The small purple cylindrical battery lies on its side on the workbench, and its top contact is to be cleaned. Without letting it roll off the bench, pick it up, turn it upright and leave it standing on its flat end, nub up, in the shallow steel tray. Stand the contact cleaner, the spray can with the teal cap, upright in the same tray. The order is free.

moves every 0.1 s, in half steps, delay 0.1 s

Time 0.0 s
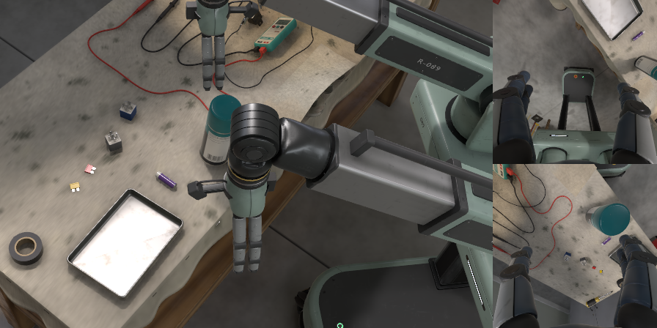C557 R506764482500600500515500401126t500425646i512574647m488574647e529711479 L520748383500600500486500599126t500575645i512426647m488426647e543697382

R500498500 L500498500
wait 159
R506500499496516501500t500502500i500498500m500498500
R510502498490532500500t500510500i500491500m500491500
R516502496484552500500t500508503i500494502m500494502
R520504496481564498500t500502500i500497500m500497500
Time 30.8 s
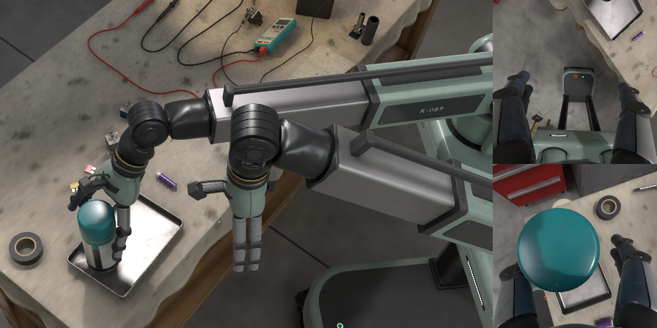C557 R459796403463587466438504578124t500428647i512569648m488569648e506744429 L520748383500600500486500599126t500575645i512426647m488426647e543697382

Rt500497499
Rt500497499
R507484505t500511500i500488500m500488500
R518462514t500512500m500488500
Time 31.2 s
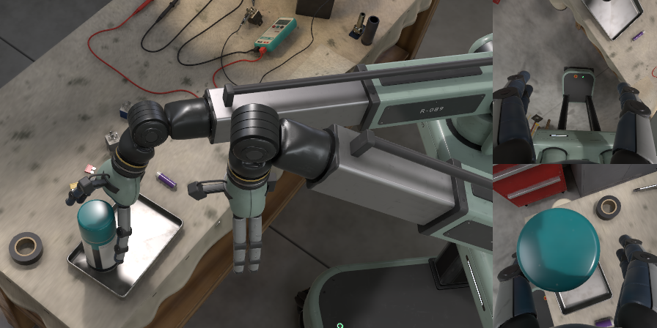C557 R459795403463587466438504578119t500431646i512567647m488567647e506743430 L520748383500600500486500599126t500575645i512426647m488426647e543697382

R528438524t500512500i500489500m500489500
R536420531t500508499i500490499m500490499
R541420538501506496500t500506500i500489500m500489500
R545428547501518487500t500506500i500489500m500489500
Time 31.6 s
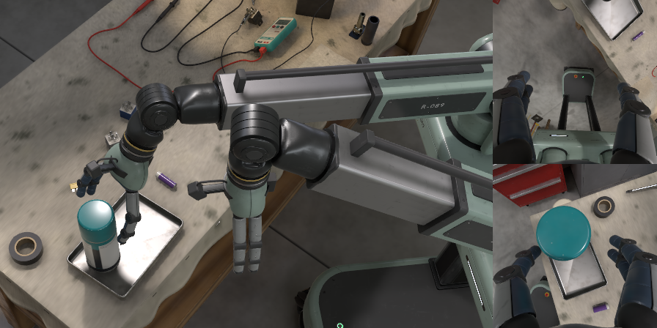C557 R464784408463587467439504579097t500441646i512555647m488555647e511734433 L520748383500600500486500599126t500575645i512426647m488426647e543697382

R548458559501534475500t500506500i500488499m500488499
R548494567500546465500t500507500i500488495m500489495
R544526570501554459500t500508500i500488491m500488491
R540546569502558456500t500509500i500487485m500487485
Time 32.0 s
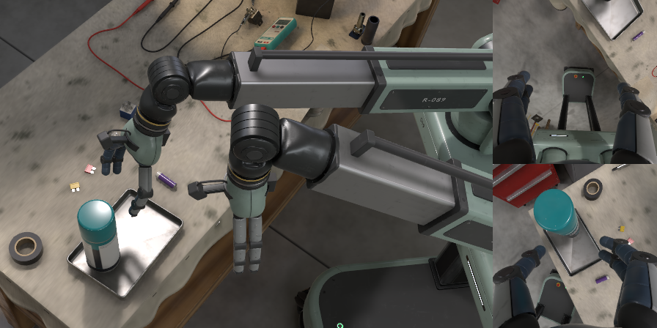C557 R472781418471592474459512590075t500448646i512540642m488541642e514729438 L520748383500600500486500599126t500575645i512426647m488426647e543697382

R536558568502560456500t500509496i500489488m500488488
R534562568502560456500t500509493i500490493m500489493
R536562568502560456500t500509490i500490498m500490498
R536562568502560456500t500512486i500494499m500494499
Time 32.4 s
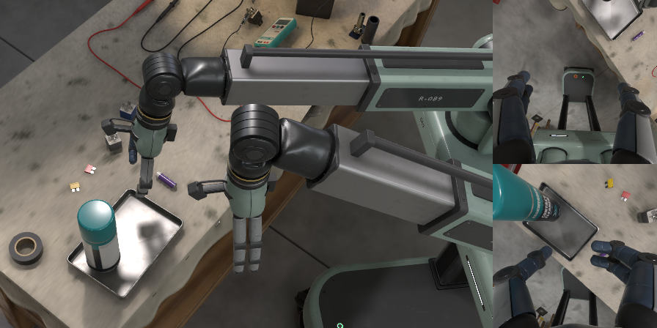C557 R478791430487598483495516599050t500460640i512527631m488527631e510734444 L520748383500600500486500599126t500575645i512426647m488426647e543697382

R536564568502560456500t500511490i500495500m500495500
R533564566502558456500t500509494i500498500m500498500
R530566561502556456500t500506498
R526566552503552460500t500505500
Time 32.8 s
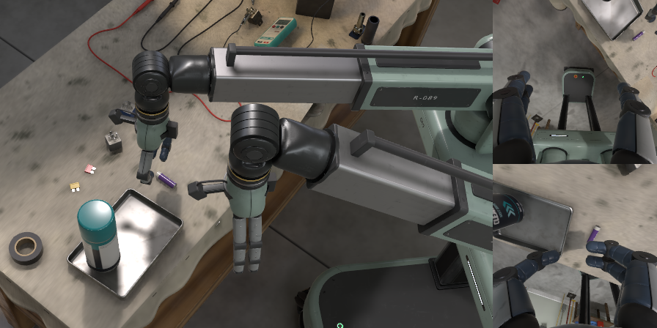C557 R483802441507599486531512594033t500472629i512522631m488522631e504743452 L520748383500600500486500599126t500575645i512426647m488426647e543697382

R519564541502548465500t500505500
R514562528501542469500
R508554517501532477500
R504548507501522485500
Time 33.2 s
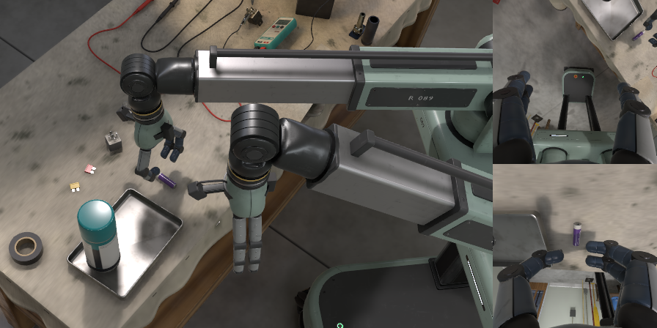C557 R486813446521596483555502584029t500477629i512522631m488522631e499753457 L520748383500600500486500599126t500575645i512426647m488426647e543697382

R501534504500510492500
hold
R500506500
hold
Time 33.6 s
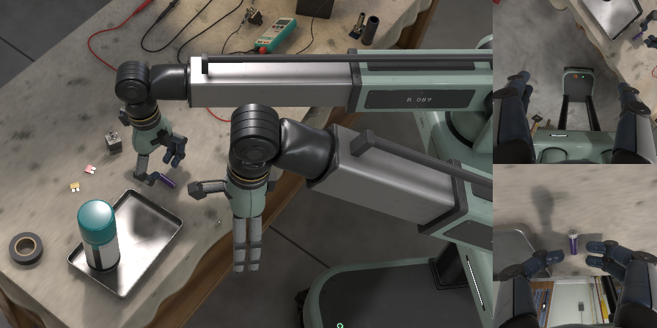C557 R486817447524596483559500581028t500477629i512522631m488522631e497757458 L520748383500600500486500599126t500575645i512426647m488426647e543697382

hold
hold
hold
hold
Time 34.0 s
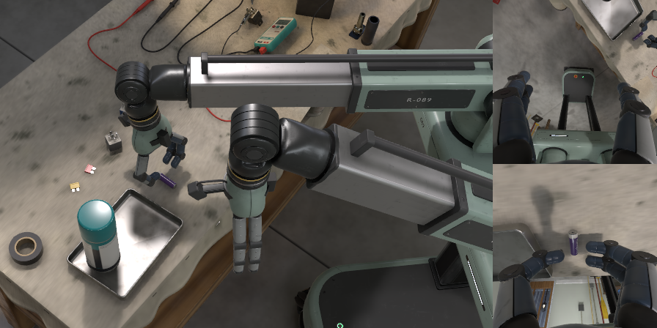C557 R486817447524596483559500581028t500477629i512522631m488522631e497757458 L520748383500600500486500599126t500575645i512426647m488426647e543697382

R502498500
R502502500
R503506497500502500500
R503510497
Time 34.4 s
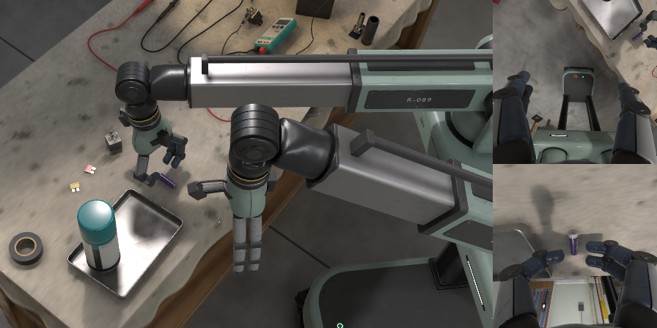C557 R486818447524596483559500581028t500477629i512522631m488522631e497758458 L520748383500600500486500599126t500575645i512426647m488426647e543697382

R503512497
R502512498
R500514498
R500514498
